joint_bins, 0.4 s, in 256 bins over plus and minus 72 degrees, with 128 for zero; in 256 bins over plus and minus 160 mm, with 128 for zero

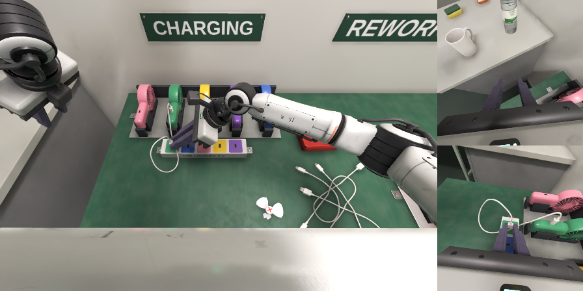R joints 57 17 -77 85 -98 50 146, 452 134 47, 0 71 -71, 100 0 0, 15. L joints 98 61 -99 121 -115 109 126, 435 393 195, 20 54 -82, 94 -34 0, 38. Torso joints 377. Base. Head 0 58. Camera 139 0 531, 53 0 -85, 0 -100 0

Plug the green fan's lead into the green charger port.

128 128 128 128 128 128 128 75 128 128 128 128 128 128 128 75 128 128 128 128 128 128
